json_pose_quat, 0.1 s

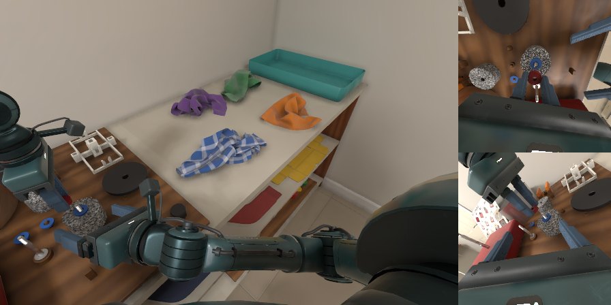R 417 89 961, 74 64 -22, 50 -74 -45, 95. L 495 142 969, 0 0 -100, -100 -8 0, 27. Base. Camera 104 -38 1328, 67 -34 -66, -46 -89 0
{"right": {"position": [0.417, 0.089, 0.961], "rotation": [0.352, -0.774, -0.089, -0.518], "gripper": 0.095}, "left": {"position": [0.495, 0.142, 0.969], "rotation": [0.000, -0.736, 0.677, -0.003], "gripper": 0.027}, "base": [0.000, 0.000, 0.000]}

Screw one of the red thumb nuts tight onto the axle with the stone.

{"right": {"position": [0.434, 0.094, 0.934], "rotation": [0.234, -0.818, -0.189, -0.491], "gripper": 0.084}, "left": {"position": [0.495, 0.142, 0.970], "gripper": 0.000}}
